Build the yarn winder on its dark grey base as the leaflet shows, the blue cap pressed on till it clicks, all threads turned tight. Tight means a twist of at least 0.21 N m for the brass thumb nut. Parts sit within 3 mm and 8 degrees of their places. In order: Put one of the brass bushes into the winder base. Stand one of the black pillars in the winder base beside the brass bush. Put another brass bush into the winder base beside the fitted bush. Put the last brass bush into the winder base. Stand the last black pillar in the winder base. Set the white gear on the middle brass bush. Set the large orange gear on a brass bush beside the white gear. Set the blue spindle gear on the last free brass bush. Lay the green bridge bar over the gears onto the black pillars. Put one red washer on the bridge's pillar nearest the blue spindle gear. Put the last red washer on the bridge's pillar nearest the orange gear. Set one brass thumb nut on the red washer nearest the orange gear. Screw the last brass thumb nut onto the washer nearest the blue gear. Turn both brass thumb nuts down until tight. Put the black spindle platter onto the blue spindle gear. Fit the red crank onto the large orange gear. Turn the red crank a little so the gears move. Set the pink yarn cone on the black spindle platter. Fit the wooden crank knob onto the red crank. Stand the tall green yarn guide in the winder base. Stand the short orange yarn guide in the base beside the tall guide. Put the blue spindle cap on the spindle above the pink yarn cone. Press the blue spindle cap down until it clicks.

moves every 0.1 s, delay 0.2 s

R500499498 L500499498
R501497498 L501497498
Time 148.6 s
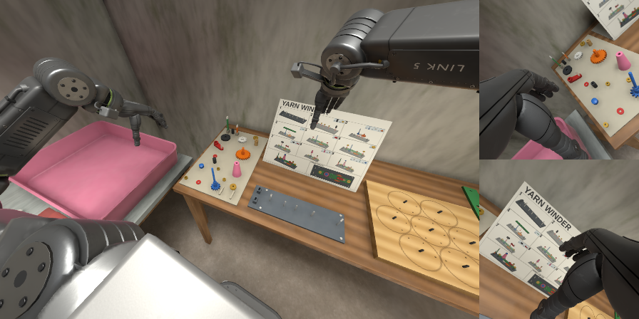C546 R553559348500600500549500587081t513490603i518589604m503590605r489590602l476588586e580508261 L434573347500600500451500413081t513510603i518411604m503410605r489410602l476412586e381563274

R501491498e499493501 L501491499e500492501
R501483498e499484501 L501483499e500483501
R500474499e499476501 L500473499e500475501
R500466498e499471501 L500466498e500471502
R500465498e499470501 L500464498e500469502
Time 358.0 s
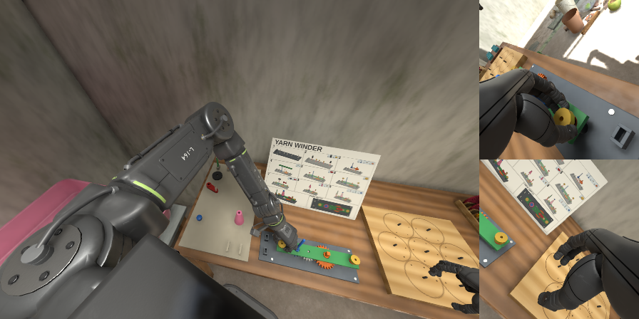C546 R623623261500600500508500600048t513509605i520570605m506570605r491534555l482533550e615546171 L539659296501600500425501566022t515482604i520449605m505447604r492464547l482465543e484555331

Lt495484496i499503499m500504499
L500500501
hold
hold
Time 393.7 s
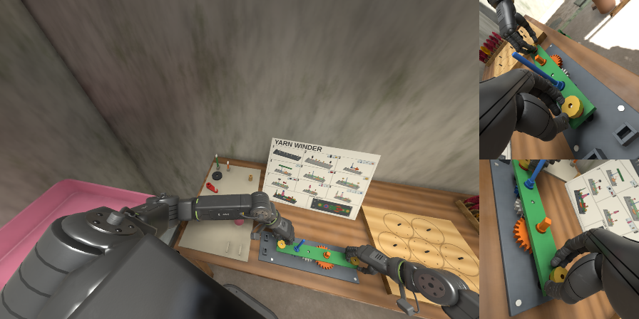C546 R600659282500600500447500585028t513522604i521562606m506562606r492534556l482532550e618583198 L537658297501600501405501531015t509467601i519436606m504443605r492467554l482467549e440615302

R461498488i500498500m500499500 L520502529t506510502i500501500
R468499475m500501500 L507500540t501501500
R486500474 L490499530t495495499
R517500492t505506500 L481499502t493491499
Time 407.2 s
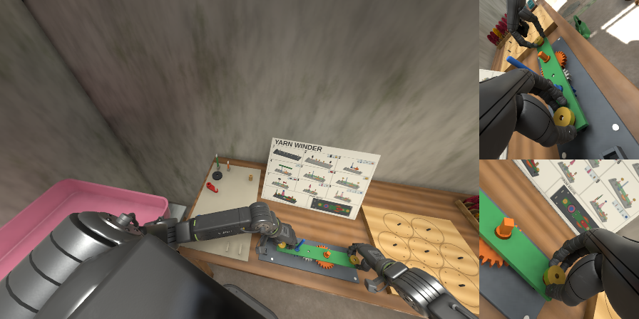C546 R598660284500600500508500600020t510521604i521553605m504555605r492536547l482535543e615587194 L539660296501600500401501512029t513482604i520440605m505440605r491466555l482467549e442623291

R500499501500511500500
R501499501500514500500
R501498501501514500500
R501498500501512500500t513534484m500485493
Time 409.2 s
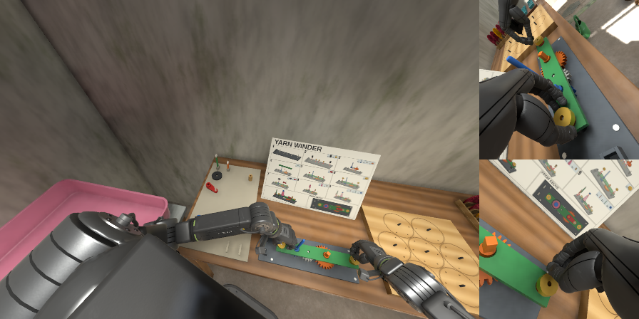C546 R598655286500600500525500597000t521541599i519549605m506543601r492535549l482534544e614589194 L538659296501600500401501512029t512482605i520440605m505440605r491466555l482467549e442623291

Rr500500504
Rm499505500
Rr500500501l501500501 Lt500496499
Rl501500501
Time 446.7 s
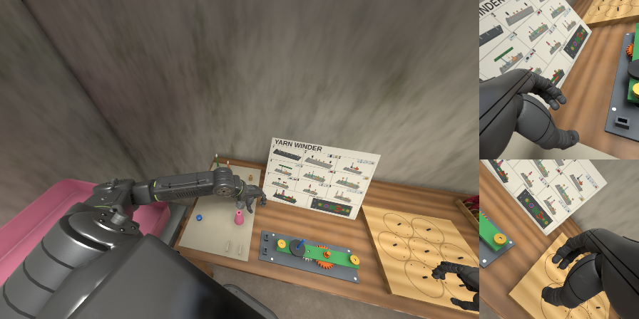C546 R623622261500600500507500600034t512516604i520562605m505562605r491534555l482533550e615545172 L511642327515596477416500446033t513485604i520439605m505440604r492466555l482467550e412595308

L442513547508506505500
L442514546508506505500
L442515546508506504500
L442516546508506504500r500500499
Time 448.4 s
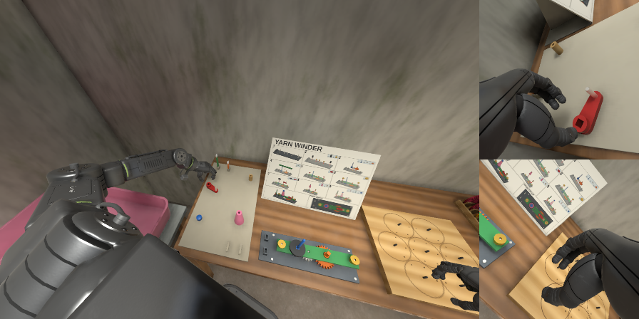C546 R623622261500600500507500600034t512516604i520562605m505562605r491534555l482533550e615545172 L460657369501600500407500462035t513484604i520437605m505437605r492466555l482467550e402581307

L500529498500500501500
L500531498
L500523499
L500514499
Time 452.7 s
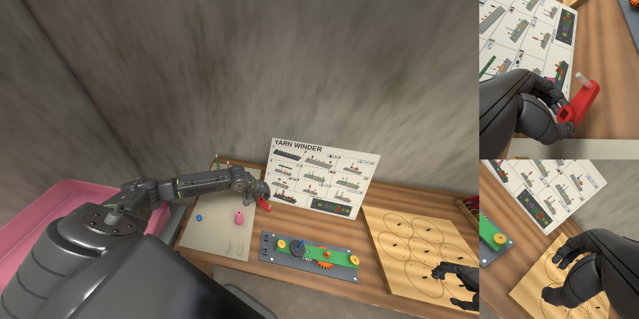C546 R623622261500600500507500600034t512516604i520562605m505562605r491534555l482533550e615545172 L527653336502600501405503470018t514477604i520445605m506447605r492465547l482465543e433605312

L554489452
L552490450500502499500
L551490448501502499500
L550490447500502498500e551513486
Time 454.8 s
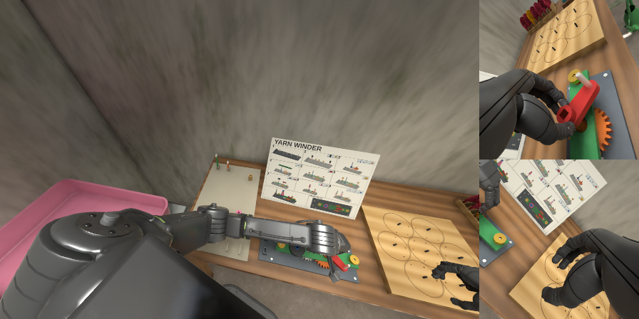C546 R623622261500600500507500600034t512516604i520562605m505562605r491534555l482533550e614545172 L577652288506600502403506475018t514477604i520445605m506447605r492465547l482465543e478617297

L498505500t500487497m499510496r499499499
L498506500
L499506500
L498507500
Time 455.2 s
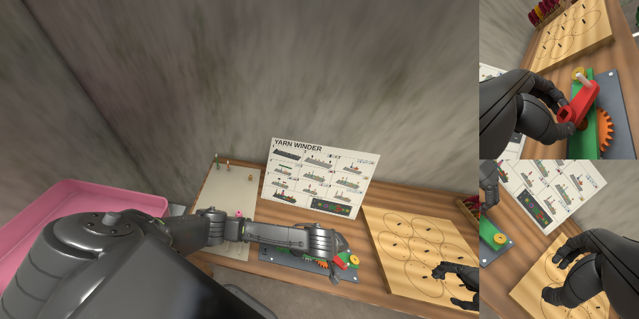C546 R623622261500600500507500600034t512516604i520562605m505562605r491534555l482533550e614545172 L577653289508600503405508469018t513477604i520446605m505447605r491464547l482465543e477618296

L499507500
L498507499t500485496m500508497
L499506499
L499506499
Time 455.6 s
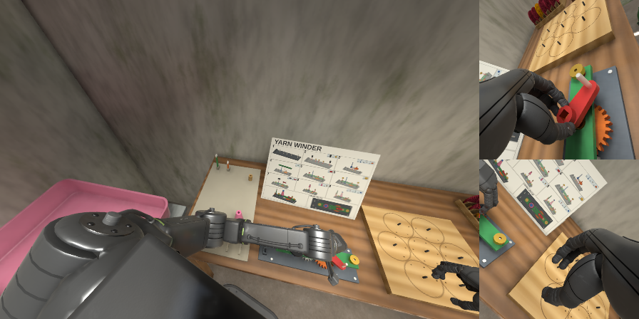C546 R623622261500600500507500600034t512516604i520562605m505562605r491534555l482533550e614545172 L576655289508600503405508469018t513478604i520446605m505449605r491464547l482465543e477619295

L499506500
L499506500
hold
hold
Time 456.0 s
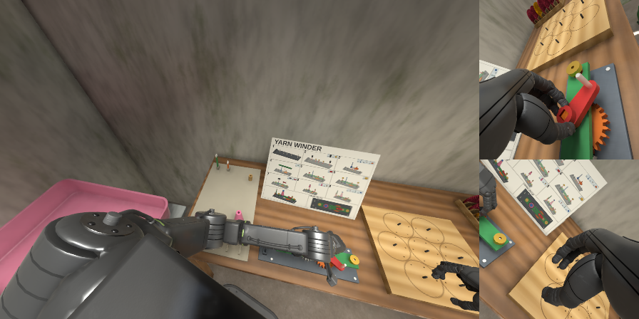C546 R623622261500600500507500600034t512516604i520562605m505562605r491534555l482533550e614545172 L576657289508600503405508469018t513477604i520446605m505448605r491464547l482465543e476619295

L498501499
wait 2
Lt500493498i499503499m500504498
L499501500t501500500i500501500m500501500
Lt500501500i500499500m500499500
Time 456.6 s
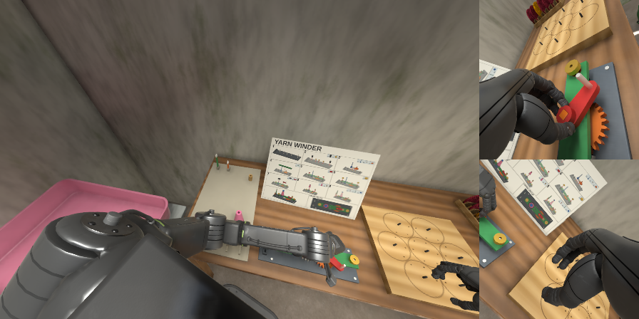C546 R623622261500600500507500600034t512516604i520562605m505562605r491534555l482533550e614545172 L577658289508600503405509469018t513477604i520446605m505448605r491464547l482465543e476619294

Lt500501500i500498500m500498500
Lt500502500i500497500m500498500
Lt500503500i500497500m500497500
Lt500506500i500495500m500492500r500501503l500500501
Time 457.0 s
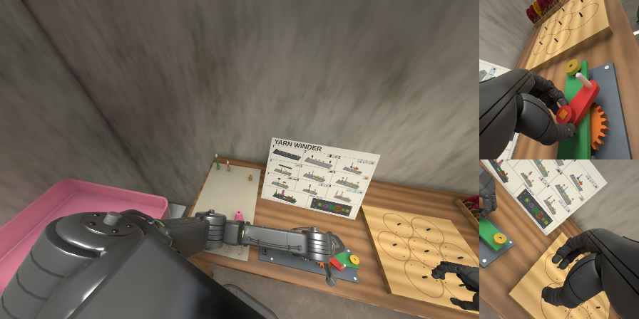C546 R623622261500600500507500600034t512516604i520562605m505562605r491534555l482533550e614545172 L577658289508600503405508469023t513480604i520443605m505446605r491464547l482465543e477619294

Lt500504500l501502504
Lt500501500r500501506l500501503
Lr500501504
L499493499t500494500i500504500m501505500r500501505l501501504
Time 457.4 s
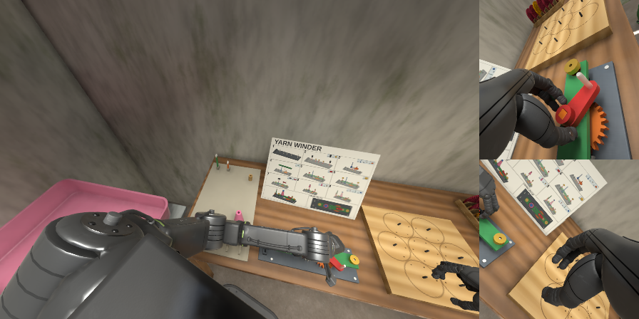C546 R623622261500600500507500600034t512516604i520562605m505562605r491534555l482533550e614545172 L577658289508600503405508469033t513484604i520439605m505438605r491465550l482467546e476619294

L500483497l501501504
L507472489499500502500t499498500i500502500m500502500
L518466475498500505500t500495499i499502500m500502499l500499500e533485501
L523472468497500506500t500499500i500501500m500501500l500499500e542479504
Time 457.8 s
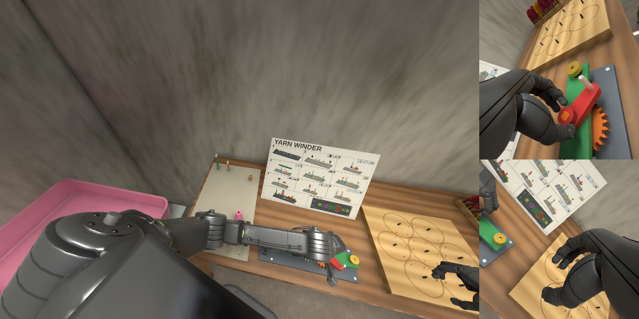C546 R623622261500600500507500600034t512516604i520562605m505562605r491534555l482533550e614545172 L577655288508600503405508469024t513479604i520442605m506443605r491466555l482468550e477619295

L521487470497500506500t500496500i500502500m500502500e539478506
L514499479t500492498i500504499m500505499r500500498l501500499e527483505
Lt500501500i500501500m500500501r501500500l501500500
Li500499500m500498500
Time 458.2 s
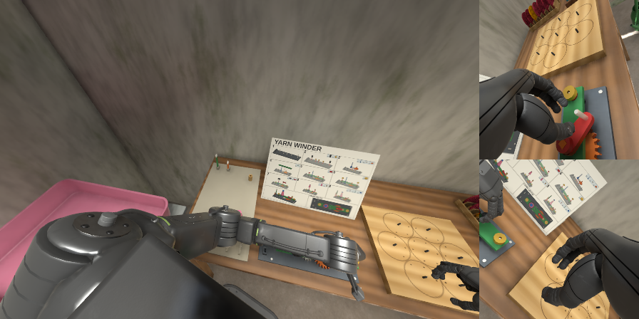C546 R623622261500600500507500600034t512516604i520562605m505562605r491534555l482533550e614545172 L583649280501600500405501469018t513475604i520444605m505445605r491466555l482467550e488613296

Li500498501r500500501
Lm500499500
hold
hold
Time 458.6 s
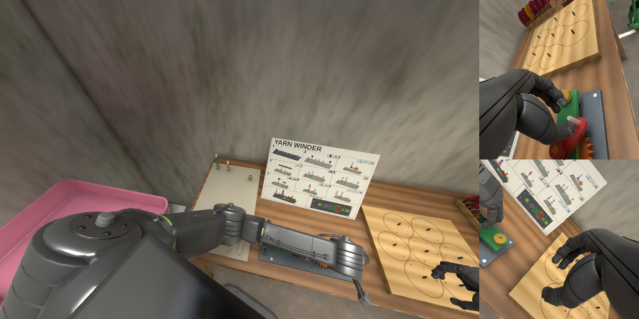C546 R623622261500600500507500600034t512516604i520562605m505562605r491534555l482533550e614545172 L584649278501600500405501469022t513478604i520443606m505443605r492466555l483467550e490612296

L500504500
L500508500e503497502
L500512499e504495504
L499512500t500498500i500504500m500503500e504494506
L499509500500500501500t500495500i500506500m500505500e504494506
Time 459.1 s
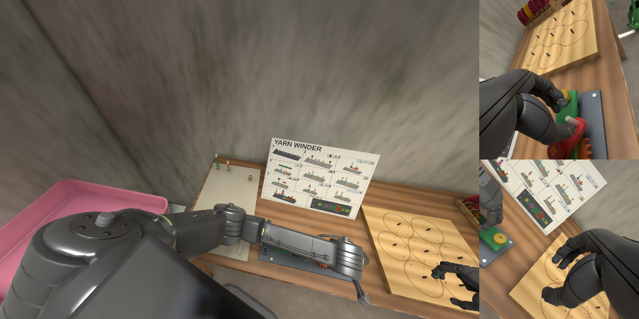C546 R623622261500600500507500600034t512516604i520562605m505562605r491534555l482533550e614545172 L585651278501600500405501469022t513478604i520443606m505443605r492466555l483467550e490611297

L499505501i500506500m500505500e505492507
L503502504t500496500i500506500m500505500e509488509
L508500509t500496500i500506500m500505500e512483512
L510499513i500506500m500505500e514480513
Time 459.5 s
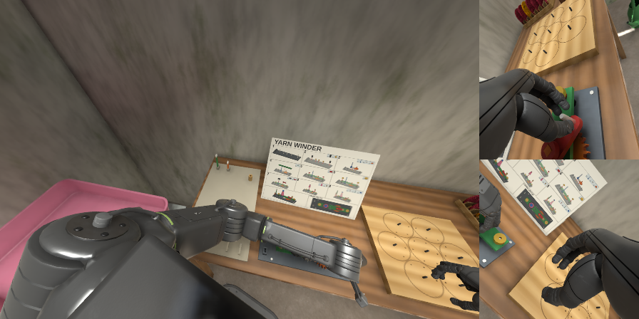C546 R623622261500600500507500600034t512516604i520562605m505562605r491534555l482533550e614545172 L585654279500600500405500469011t513473604i520450606m505449605r492466555l483467550e492609299

L510499517t500496500i500507499m500505500
L508499519t500496500m500505500
L506499519t500497500m500505500
L503499515t500496498i499502499m500502498
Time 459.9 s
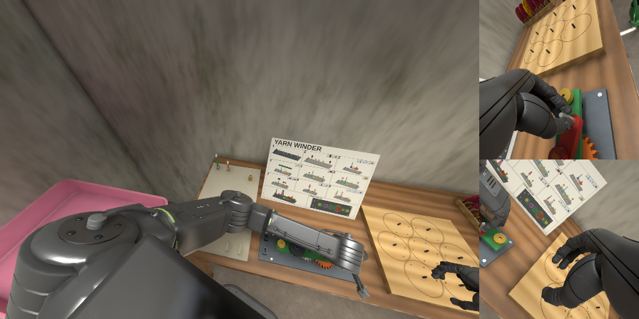C546 R623622261500600500507500600034t512516604i520562605m505562605r491534555l482533550e614545172 L588654283500600500405500469002t513470605i520457605m506455606r492466555l483467550e495604302

L501499508t500492496i498504498m499503497r500500498l500500498
L499499501t500488496i498505498m499503497
L499499496t500489496r500500497l500500498
Ll500500498
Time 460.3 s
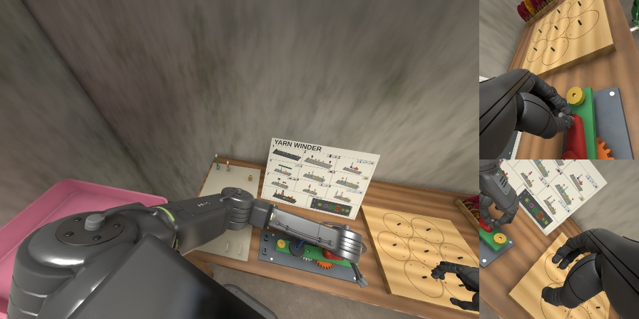C546 R623622261500600500507500600034t512516604i520562605m505562605r491534555l482533550e614545172 L589654287500600500405500469000t514468604i520458605m505456604r492466554l482467548e495603303

Lt499491497i499505498m500505498r500500498
Lr500500498l500500498
hold
Lr500500498l500499498
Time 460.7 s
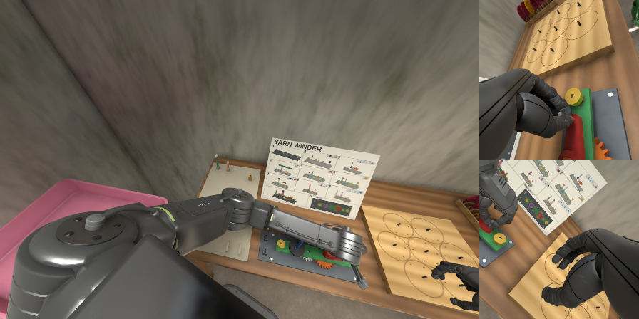C546 R623622261500600500507500600034t512516604i520562605m505562605r491534555l482533550e614545172 L589654286500600500405500469000t513468604i520459605m505455605r492466551l482467546e495603303

hold
Lt499493498i499503499m500504498
Lt500498499i500501499m500501499l500501500
Lt500501500i500499500m500499500r500500501l500501501
Lt500501500i500498500m500499500
Lt500502500i500498500m500498500
Lt500502500i500497500m500497500
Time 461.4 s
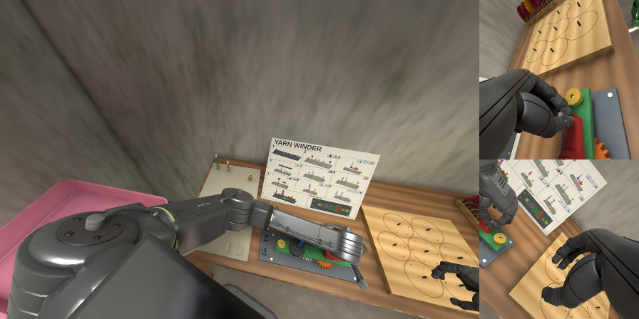C546 R623622261500600500507500600034t512516604i520562605m505562605r491534555l482533550e614545172 L589654286500600500405500469000t513469604i520458605m505454605r492467550l482467545e495603303

Lt500506500i500492500m500493500r500500501l500500501
Lt500509500i500488500m500490500r500500503
Lt499506500l500500501
Li500494501m500496500r500499503l500500501
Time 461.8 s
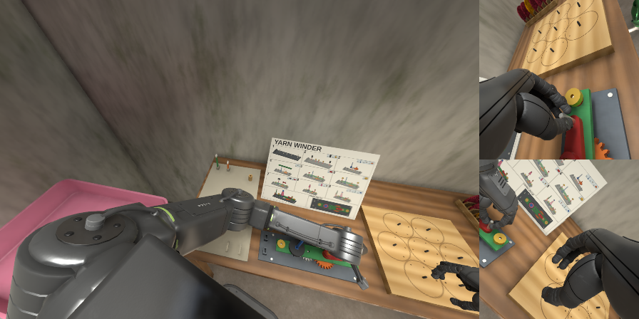C546 R623622261500600500507500600034t512516604i520562605m505562605r491534555l482533550e614545172 L589654286500600500405500469010t513473604i520452605m505449605r492467551l482467546e495603303

L497498500t500502500i500496501m500498500r500500502l500500501
L494489502t500507500i500492500m500493500l500500501
L489480507500501500500t500508500i500492500m500492500r500500501l501500501e494489517
L475478520500503500500l501501503e480487530
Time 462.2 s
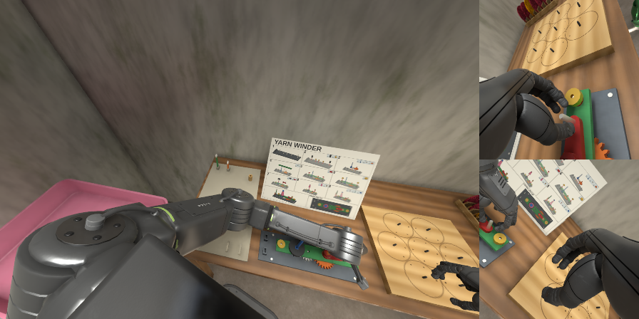C546 R623622261500600500507500600034t512516604i520562605m505562605r491534555l482533550e614545172 L589654286500600500405500469023t513478604i520443605m505443605r492466554l481467547e495603303

L460483532500504500500i500497500e464487538
L448489541500505500500
L442493545500506500500
L439495545500506500500
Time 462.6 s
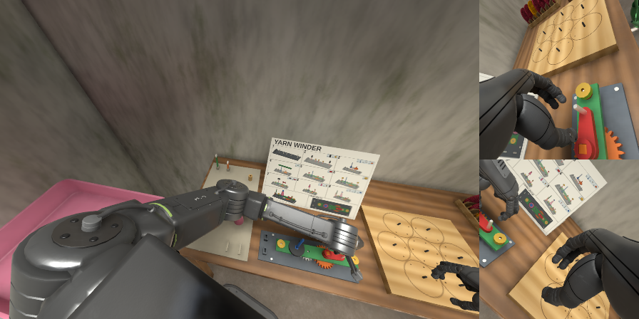C546 R623622261500600500507500600034t512516604i520562605m505562605r491534555l482533550e614545172 L582648292500600500404500471038t513485604i520436605m505435605r492466555l482468550e485600314

L437496543500506501500
L436496541500505501500e434483525
L434496538500505501500e433480521
L432497535500506500500e432478516
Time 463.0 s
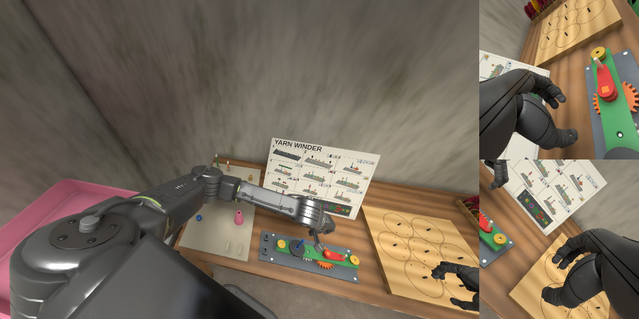C546 R623622261500600500507500600034t512516604i520562605m505562605r491534555l482533550e614545172 L564647305500600500403500477038t513486604i520435605m505435605r492466555l482468550e466596323

L430498531500506500500e430477510
L428500526500506500500e430476504
L427501522500506500500e431474498
L425502516500506501500e432473493
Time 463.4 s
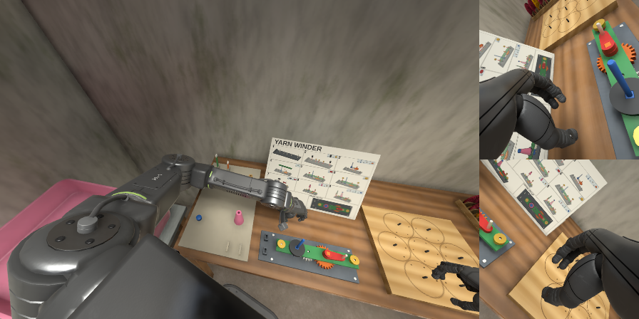C546 R623622261500600500507500600034t512516604i520562605m505562605r491534555l482533550e614545171 L544646316500600501401500483038t513486604i520435605m505435605r492466555l482468550e444590327

L425502512500505501500e433471488
L424503509499505500500
L426504508499505500500
L435505507499505500500
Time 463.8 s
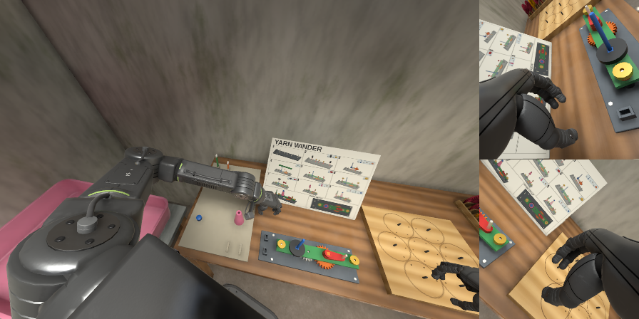C546 R623622261500600500507500600034t512516604i520562605m505562605r491534555l482533550e615545172 L521646322500600501401500489038t513486604i520435605m505435605r492466555l482468550e423581324

L448507505
L466505503
hold
hold
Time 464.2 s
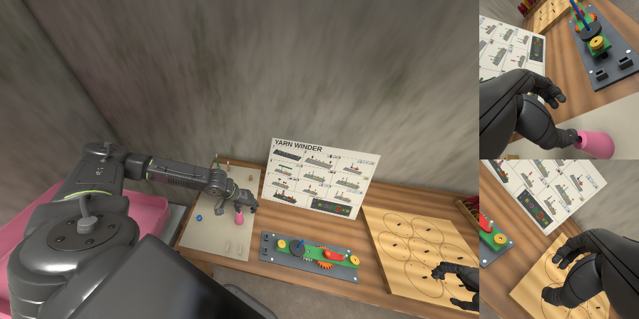C546 R623622261500600500507500600034t512516604i520562605m505562605r491534555l482533550e615545172 L502648324501600500400501494038t513486604i520435605m505435605r492466555l482468550e410574318

hold
hold
L499509499
L499518499501501500500
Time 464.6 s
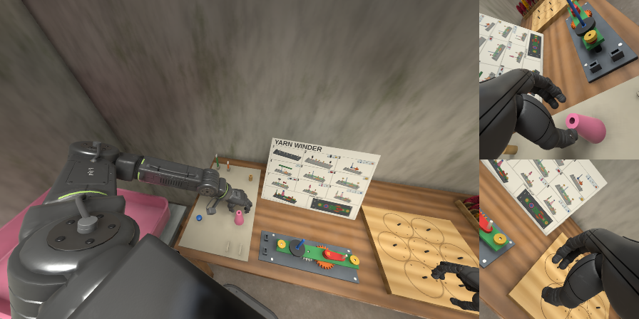C546 R623622261500600500507500600034t512516604i520562605m505562605r491534555l482533550e615545172 L499649324500600500400500494038t513486604i520435605m505435605r492466555l482468550e409573317

L499524499
L499524499
L499517499
L499510499
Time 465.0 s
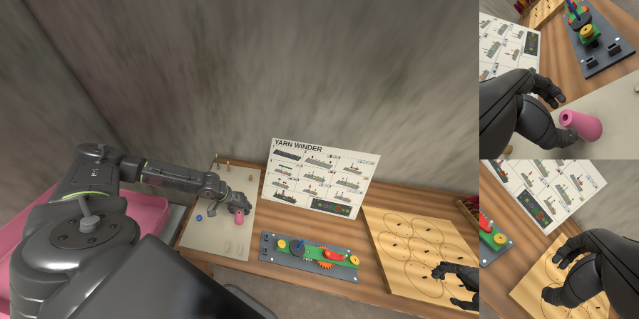C546 R623622261500600500507500600034t512516604i520562605m505562605r491534555l482533550e615545172 L499655324500600500400500495038t513486604i520435605m505435605r492466555l482468550e410576318

hold
Lt500497500i500502500m500502500
Lt500495500i500505500m500505500
hold
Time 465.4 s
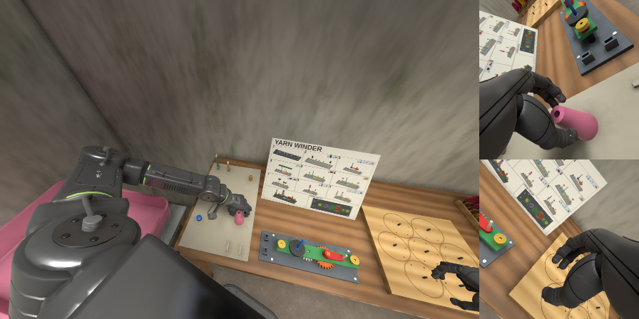C546 R623622261500600500507500600034t512516604i520562605m505562605r491534555l482533550e615545172 L499657324500600501400500495037t513485604i520436605m505436605r492466555l482468550e411577318

Lt500496500i500505500m500505500
Lt500497500i500504500m500505500
Lt500497500i500505500m500505500
Lt500497500i500505500m500505500
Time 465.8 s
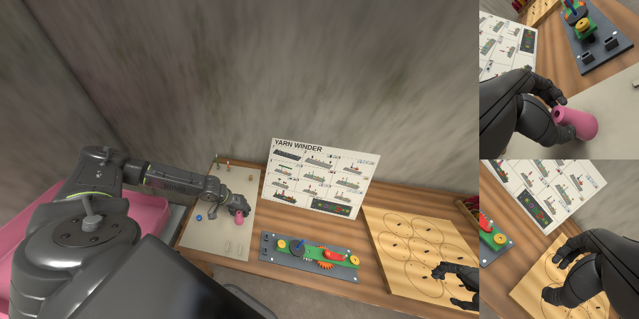C546 R623622261500600500507500600034t512516604i520562605m505562605r491534555l482533550e615545172 L499657324500600501400500495026t513480604i520442605m505442605r492466555l482468550e411577318

Lt500497500i500505500m500505500
Lt500501500i500505500m501500500
Li500503500m500499500
Lt500495499i499501499m500503499
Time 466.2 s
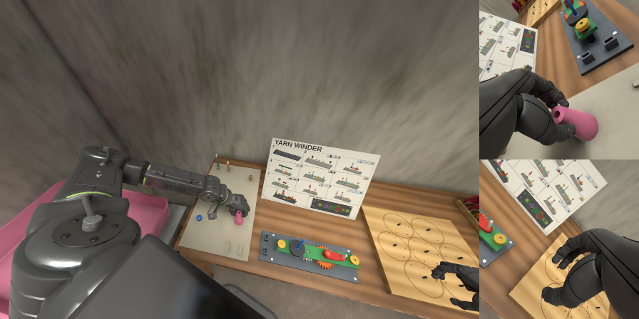C546 R623622261500600500507500600034t512516604i520562605m505562605r491534555l482533550e615545172 L499657324500600501400500495021t513480604i520447605m505446606r492466555l482468550e411577318

Lt501489498i499502499m500505498r500500498l500499498
Lt501491498i499501499l501500498
Li500503499r500500497l501500498
Lt500492498l500500498
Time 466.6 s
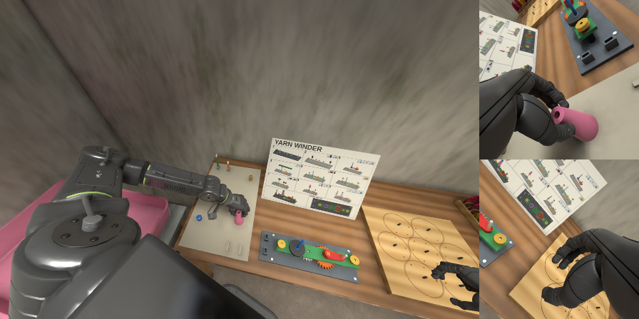C546 R623622261500600500507500600034t512516604i520562605m505562605r491534555l482533550e615545172 L499657324500600501400500495020t513478604i520447605m506446605r492466554l482467549e411577318

Lr500500498l500500498
Lr500500498l500500498
Lt500491498r500500498l500500498
Li499504499m499505498r500500498
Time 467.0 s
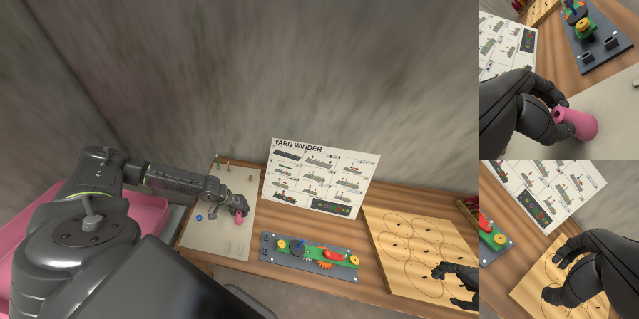C546 R623622261500600500507500600034t512516604i520562605m505562605r491534555l482533550e615545172 L499657324500600501400500495019t513478604i520447605m506446605r492466551l482467546e411577318

L500498499r500500498l500499498
L505491496r500499498
L513482492t501490498
L526473485l500499499
L536466478
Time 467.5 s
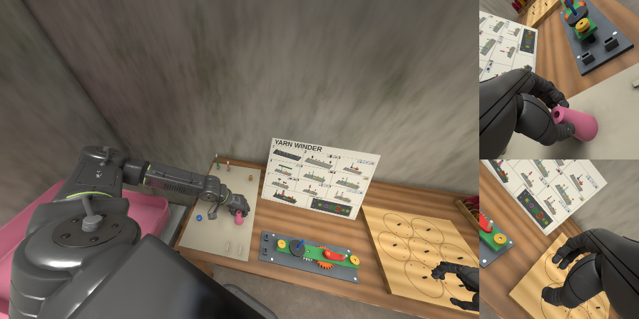C546 R623622261500600500507500600034t512516604i520562605m505562605r491534555l482533550e615545172 L500656324500600501400500495019t513478604i520448605m505446605r492466549l482466544e411577318

L544462474r499499499
L548460472500500500500t500489497i499505498m500506498l500499499e535509518
L549461471i499505499
L549462470r500499499
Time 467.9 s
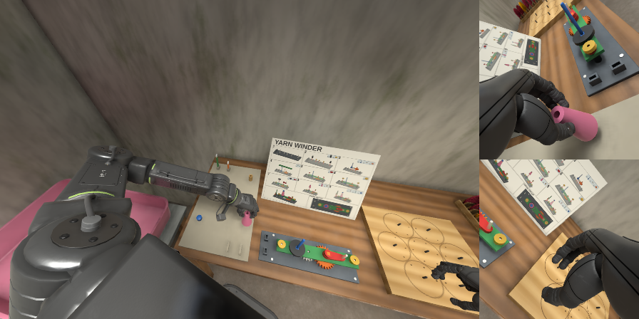C546 R623622261500600500507500600034t512516604i520562605m505562605r491534555l482533550e615545172 L511646318500600501400500495019t513478604i520447605m505446605r492465548l482465543e418580321

L549462469
L550463469
L551464469
L551466469
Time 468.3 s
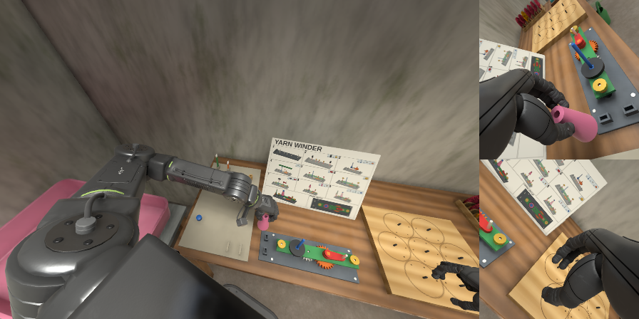C546 R623622261500600500507500600034t512516604i520562605m505562605r491534555l482533550e615545172 L526634308499600501400499495019t513478604i520447605m505446605r492464547l482465542e433583327

L552467469e569500509
L550470470
L540482475
L528496482
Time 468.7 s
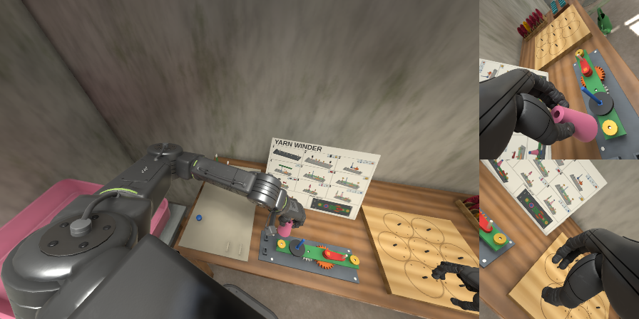C546 R623622261500600500507500600034t512516604i520562605m505562605r491534555l482533550e614545172 L542624299499600501400499495019t513478604i520447605m505446605r492464547l482465542e454584330

L515503489
hold
hold
hold
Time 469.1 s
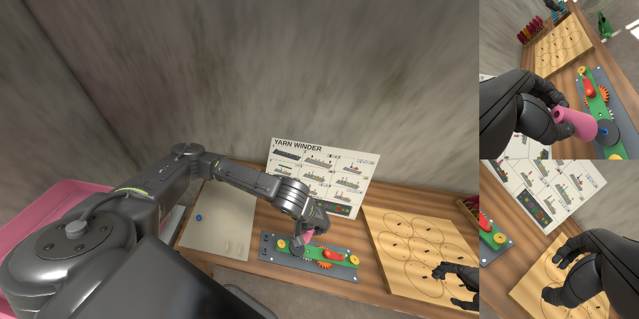C546 R623622261500600500507500600034t512516604i520562605m505562605r491534555l482533550e614545172 L552622294499600501400499495019t513478604i520447605m505446605r492464547l482465542e463585330

hold
L499500499
L498502499499500499500
L498503499498500498500
L498505500
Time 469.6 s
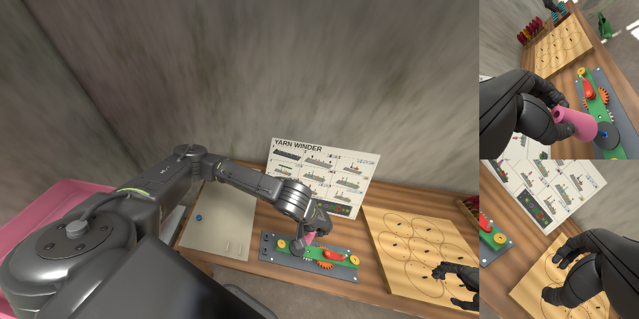C546 R623622261500600500507500600034t512516604i520562605m505562605r491534555l482533550e614545172 L552622293500600501400500495019t513478604i520447605m505446605r492464547l482465542e463585329

L498506500
L498506500
L499506499500500499500
L499506499
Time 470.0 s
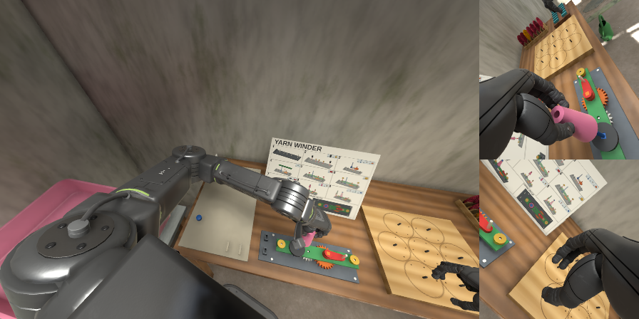C546 R623622261500600500507500600034t512516604i520562605m505562605r491534555l482533550e614545172 L552624293501600499400501495019t513478604i520447605m505446605r492464547l482465542e462587329

L499506499
hold
L498502500
hold
